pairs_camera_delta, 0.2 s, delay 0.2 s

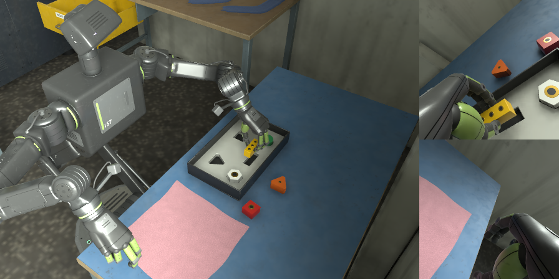R -211 274 934, 0 73 69, 79 43 -45, 57, tips 15 11 124, 24 82 125, 6 83 125, -10 40 66, -22 39 59. L 145 19 1280, 1 72 69, -82 -39 43, 18, tips 15 -29 124, 24 -62 125, 6 -62 125, -10 -42 56, -22 -42 51. Base. Camera 983, 0 -72 -69

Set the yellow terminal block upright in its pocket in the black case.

R: position x=+0 y=+0 z=+0 grip=+1 thumb thumb_x=+0 thumb_y=-1 thumb_z=+0 index index_x=+0 index_y=+1 index_z=+0 ring ring_x=+0 ring_y=+0 ring_z=+0 little little_x=+0 little_y=+0 little_z=+0 | L: position x=+1 y=+22 z=+21 rotation rx=-2.0 ry=+0.3 rz=+0.6 grip=-15 thumb thumb_x=+3 thumb_y=-23 thumb_z=-9 index index_x=-2 index_y=+13 index_z=-5 middle middle_x=+0 middle_y=+12 middle_z=-5 ring ring_x=+0 ring_y=+0 ring_z=+0 little little_x=+1 little_y=+1 little_z=+0 | base forward=+0 left=+0 turn_left=+0.0
